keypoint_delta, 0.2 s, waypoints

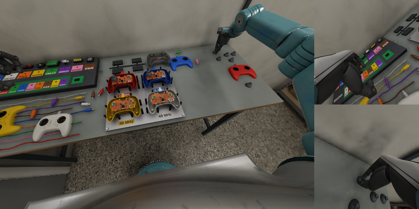R 361 378 608, 0 100 0, 16 0 99, 2, tips 15 33 125, 16 58 126, 6 43 74. L -458 258 247, 0 100 0, 19 0 -98, 28, tips 16 -17 107, 16 -77 108, 6 -43 74. Base. Camera 400, 0 86 51, 100 0 0

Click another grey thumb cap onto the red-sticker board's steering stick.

R500501500501499504499499496t501505499i501496498m500500497 L500500500499500504501500495t500500500i500500500m500500500
